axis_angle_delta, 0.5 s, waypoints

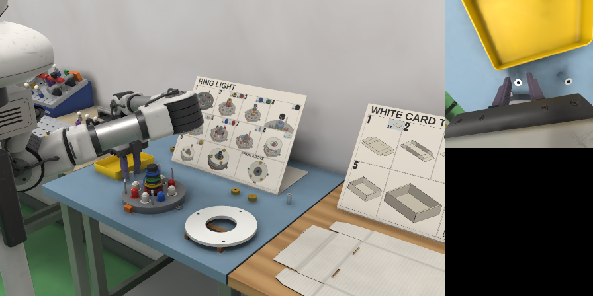R 653 144 29, 0 0 -100, 100 -9 0, 33. Base. Camera -219 -927 668, 72 58 -38, 62 -78 -2

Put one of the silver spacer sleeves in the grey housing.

position: 0.0 0.0 -0.2; gripper: 0.0
